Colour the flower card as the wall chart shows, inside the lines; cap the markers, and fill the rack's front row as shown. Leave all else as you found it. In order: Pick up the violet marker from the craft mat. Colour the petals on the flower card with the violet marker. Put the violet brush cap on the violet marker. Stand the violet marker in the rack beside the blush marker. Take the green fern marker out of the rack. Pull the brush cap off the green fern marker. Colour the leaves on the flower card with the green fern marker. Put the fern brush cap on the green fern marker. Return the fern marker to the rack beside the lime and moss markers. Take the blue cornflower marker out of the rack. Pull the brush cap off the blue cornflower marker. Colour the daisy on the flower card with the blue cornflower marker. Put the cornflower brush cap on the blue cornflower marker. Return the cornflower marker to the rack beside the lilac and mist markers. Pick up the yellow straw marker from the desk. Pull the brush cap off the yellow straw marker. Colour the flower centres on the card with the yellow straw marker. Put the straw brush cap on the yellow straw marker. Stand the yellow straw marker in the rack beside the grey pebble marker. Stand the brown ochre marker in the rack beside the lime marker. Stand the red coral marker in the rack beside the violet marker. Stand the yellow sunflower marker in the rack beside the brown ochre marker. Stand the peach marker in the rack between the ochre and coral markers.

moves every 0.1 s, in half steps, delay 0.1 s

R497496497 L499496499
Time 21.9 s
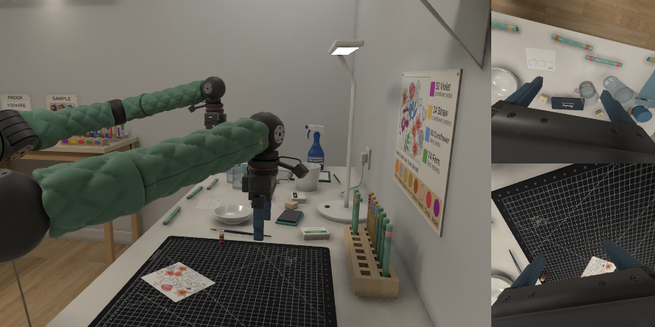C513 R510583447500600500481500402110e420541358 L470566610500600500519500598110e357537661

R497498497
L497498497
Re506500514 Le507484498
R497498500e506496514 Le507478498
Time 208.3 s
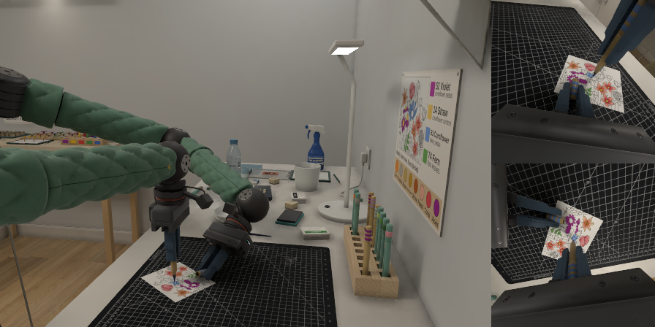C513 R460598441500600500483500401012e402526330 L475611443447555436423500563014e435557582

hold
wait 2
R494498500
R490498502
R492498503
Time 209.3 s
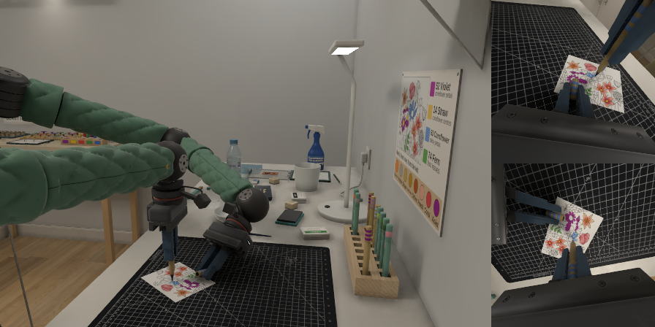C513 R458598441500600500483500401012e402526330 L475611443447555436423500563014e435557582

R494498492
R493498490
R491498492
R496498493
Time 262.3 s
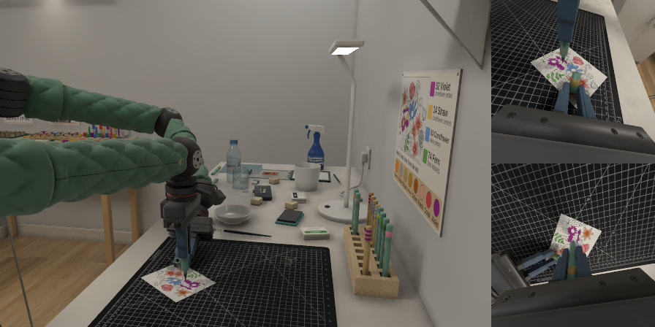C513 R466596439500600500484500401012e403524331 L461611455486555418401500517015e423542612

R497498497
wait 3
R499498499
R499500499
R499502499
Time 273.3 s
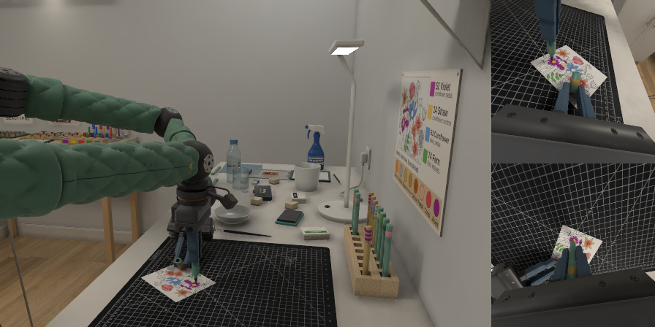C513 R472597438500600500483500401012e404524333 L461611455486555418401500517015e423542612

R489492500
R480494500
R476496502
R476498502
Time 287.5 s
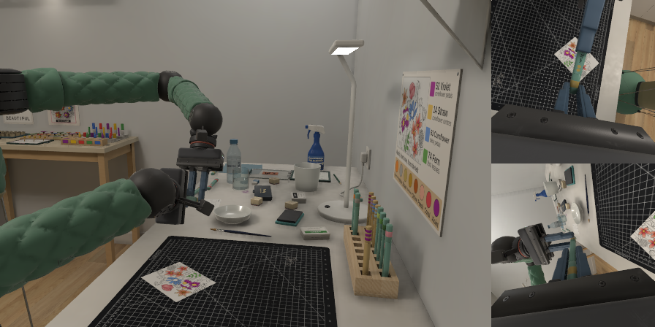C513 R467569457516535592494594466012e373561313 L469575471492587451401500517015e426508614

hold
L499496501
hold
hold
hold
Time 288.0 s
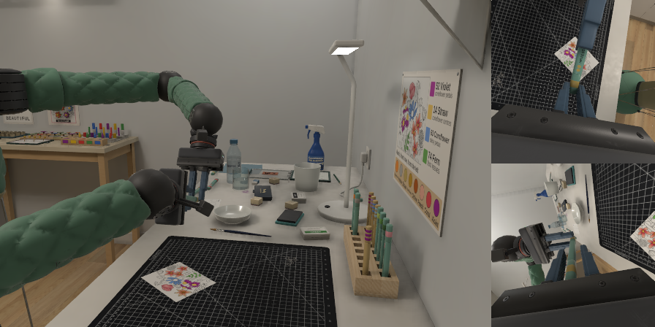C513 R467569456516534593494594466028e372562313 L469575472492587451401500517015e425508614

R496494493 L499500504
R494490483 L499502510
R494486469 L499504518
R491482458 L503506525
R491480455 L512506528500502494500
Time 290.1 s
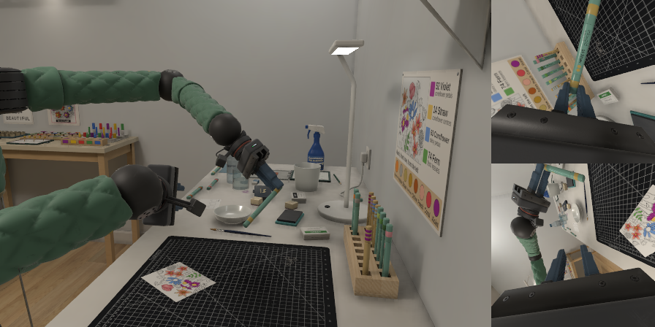C513 R464563442516534593495594466028e364558306 L524570480568562460483566573015e428507611

L575478500537508450500
L572480500537506453500e533512449
L572478500540504453500e534508444
L569478500543500455500e536510440
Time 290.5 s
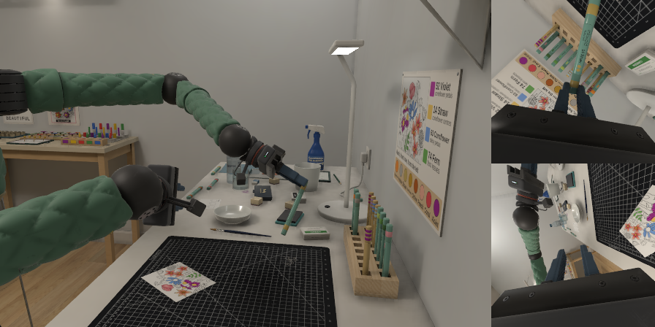C513 R464563442516534593494594466028e364559306 L543566480586541470512541591015e434509601

Re504504507 L568480502540496458500e534514439
L564484500535496464500e534512439
L559490499529496473500
L552492498521498481500
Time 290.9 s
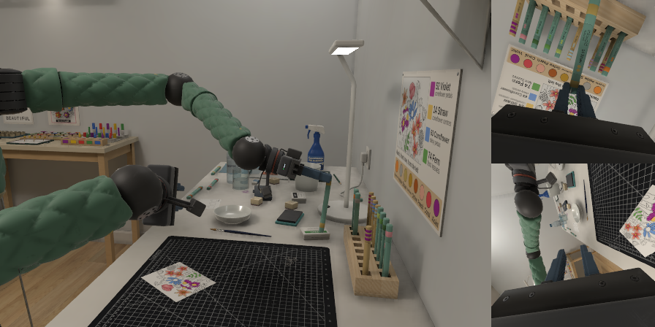C513 R464564442516534593494594466028e364558306 L556563480595524480518512598015e439510594

L544500498511498488500
L540504496e520514456
L535502495
L531502494
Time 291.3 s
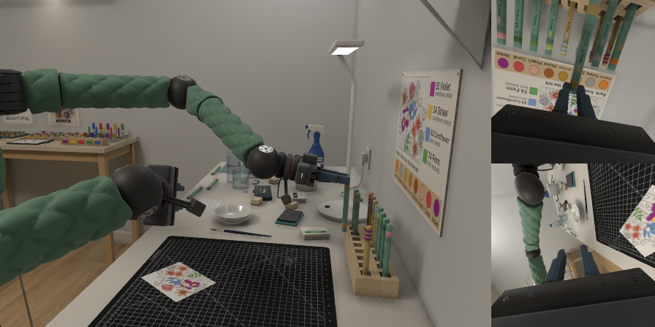C513 R464563442516534593495594466028e364559305 L566563479597516483517500599015e442512586

L525502494
L517502500
L510498501
L504498499
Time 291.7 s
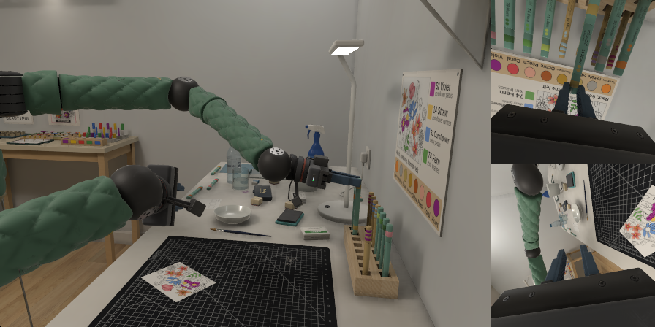C513 R464563442516534593495594466028e364559305 L573564478597516483517500599015e444513582

hold
hold
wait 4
L497496503
R499498504
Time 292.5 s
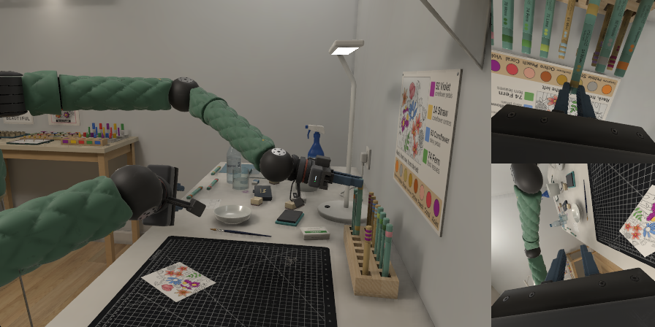C513 R464563442516534593494594466028e364559305 L573565478597516483517500599015e444514581

hold
R499496501
hold
L499498501
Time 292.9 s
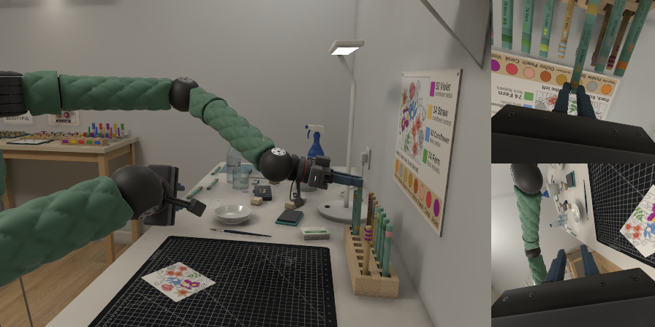C513 R464563442516534593495594466028e364559306 L573565478597516483517500599015e444514582

L499502501
L497508500
L497512500
L499516501
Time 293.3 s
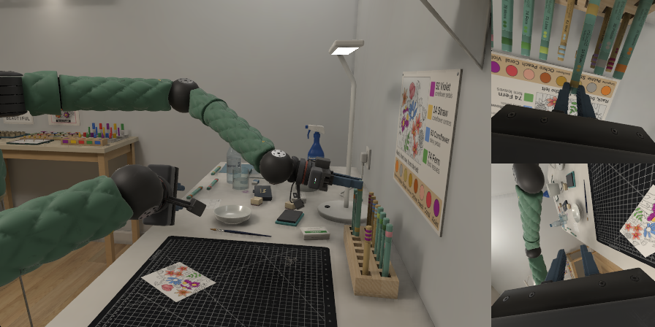C513 R464563442516534593495594466028e364559306 L573567478597516483517500599015e444515581

L499520501
L497524500
L497528500e507526479
L496532501e507524479
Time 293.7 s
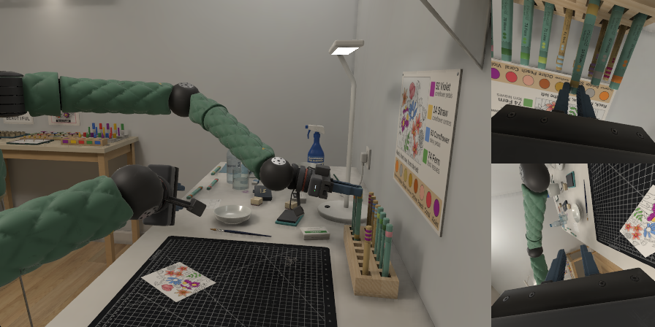C513 R464563442516534593494594466028e364559306 L573571478597516483517500599015e444518581

L499522501
L499512501
hold
hold
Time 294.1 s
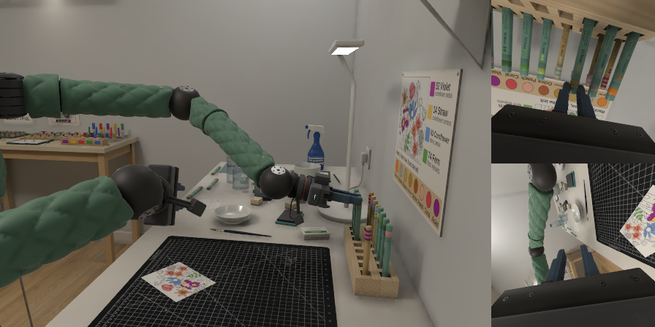C513 R464563442516534593494594466028e364559305 L573577478597516483517500599015e445521580

hold
L499496501500500500510
L499496501500500500509
hold
hold
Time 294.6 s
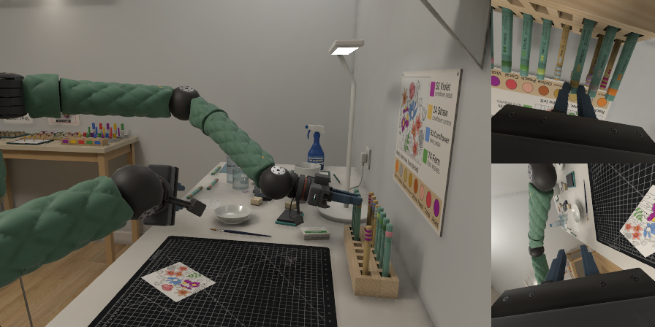C513 R464563442516534593494594466028e364559305 L573577478597516483517500599024e445521580

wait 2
L493496502
L486494503
L472488506
L461482509499500501500
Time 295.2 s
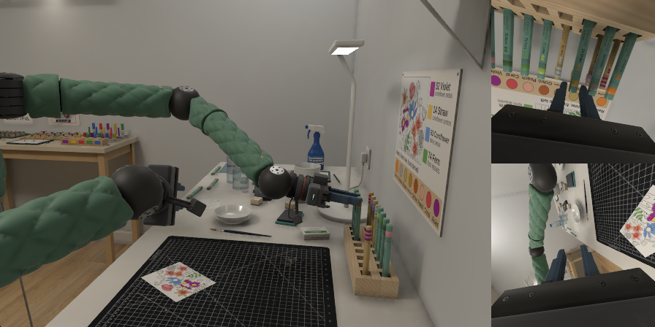C513 R464563442516534593494594466028e364559305 L572576478597516483517500599024e444521581

L447482521497500509500e489482528
L437484536492502517503e481472546
L432492554486502529500e471470564
Re509514508 L428504569481500540500e462468571
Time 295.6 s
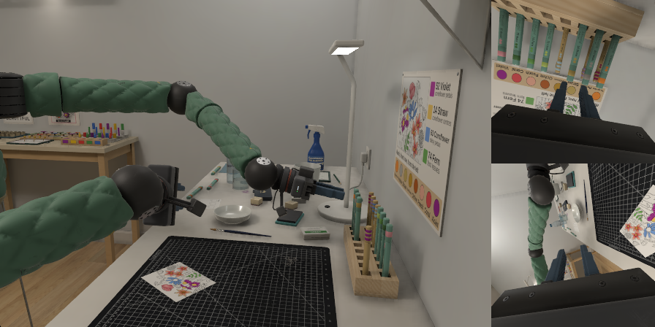C513 R464563442516534593495594467028e364559305 L561573483596522482517504598024e440516591

Re507514510 L426518582477498547500e455464576
L427518590474498553500e452450573
L422528598476494557500
L422524595478492554500
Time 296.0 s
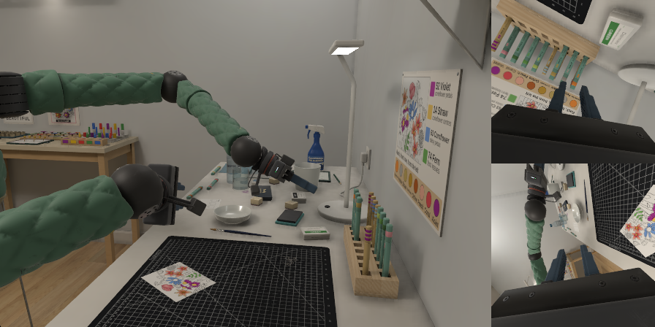C513 R464563443516534593495594466028e364560306 L544577502582552477510528596027e426504613

L421522596478488551500e447466560
L422520595481486548500e451470550
L421522599482482547500e447480552
L422520595484482543500
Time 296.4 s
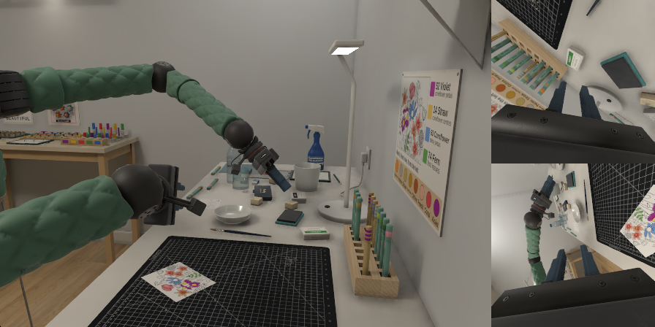C513 R464563443516534593495594466028e364560306 L529582521563573474491541591027e415499625

L422518595485480538500
L422518595488480536500
L422516598486478534500e439516549
L422516598486476531500e433514549
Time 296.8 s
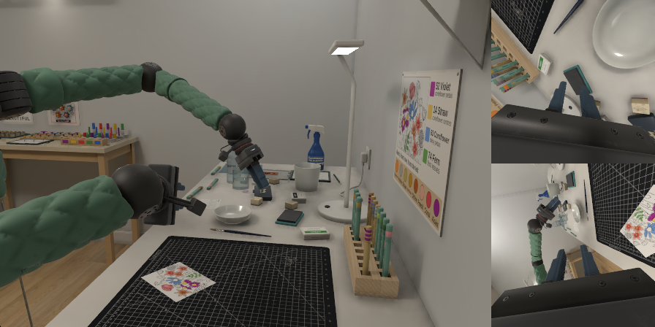C513 R464563443516534593494594466028e364560306 L511587544542586472463544582027e395501642

L424514593486476529500
L424516596486476529500
L425514597488476527500
L427514593488476524500
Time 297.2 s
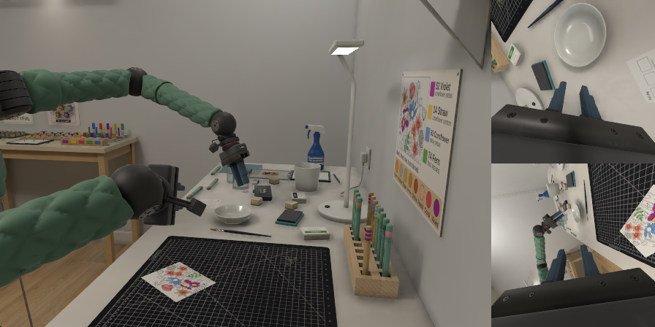C513 R464563443516534593495594466028e364560306 L497590562530590470442543570027e381505651

L427514593486474526500
L425514595485474527500
L427512590486476529500
L425514592486476531500
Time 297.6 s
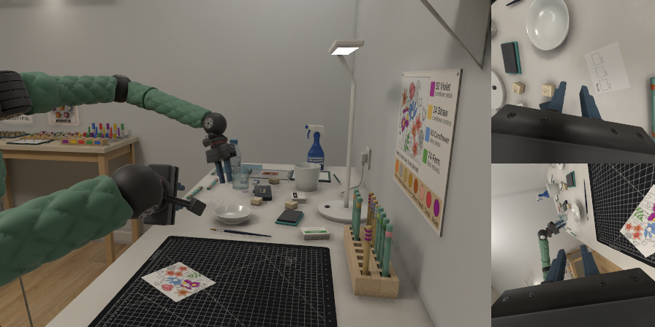C513 R464563443516534593495594466028e364560306 L481594583519592465423536553027e361513660

L425512592486478531500
L424514593486478534500
L427516588489480534500
L432518579491482536500e473514502
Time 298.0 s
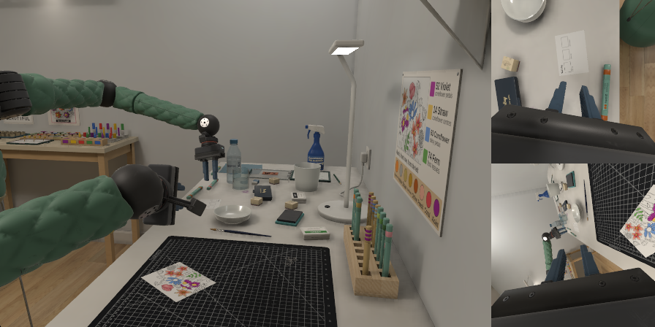C513 R464563443516534593495594466028e364561306 L463598606502590456407518533027e342519665

L447520560493484530500
L463520544495488523500
L476518524499494513500
L489514509
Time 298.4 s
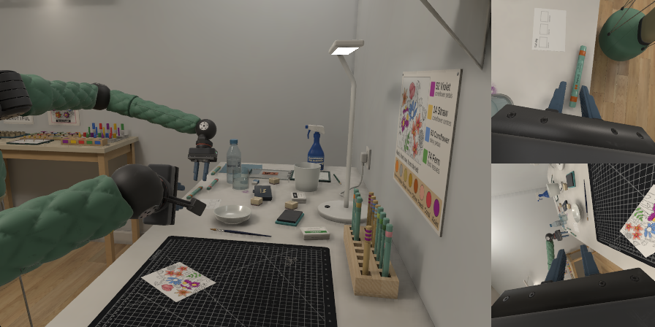C513 R464563443516534593494594466028e364561306 L453603618489586451403501522027e338521666

L496506501
hold
hold
hold
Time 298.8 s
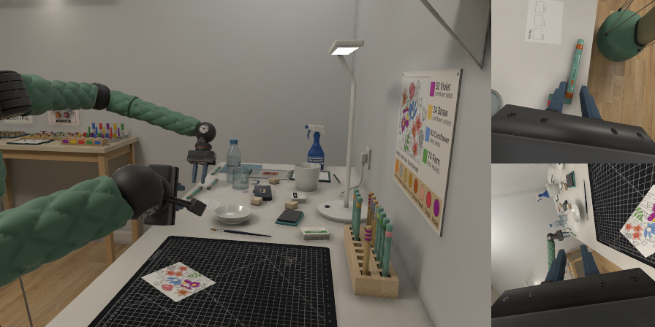C513 R464563443516534593494594466028e364561306 L452605619489587451402500522027e338521666

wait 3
L499496496
hold
L500496497
hold
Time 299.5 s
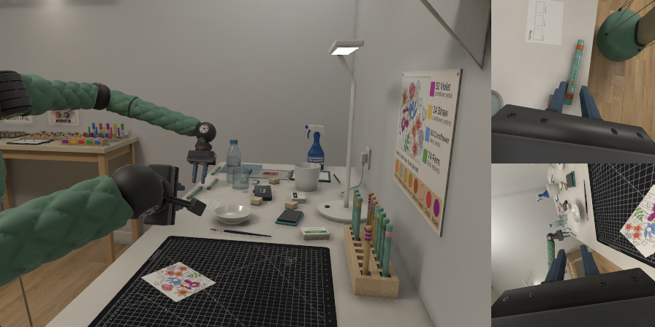C513 R464563443516534593494594466028e364560306 L452605618489587451403500522027e338521666

hold
L497500497500502500500
L497504497
L499510499
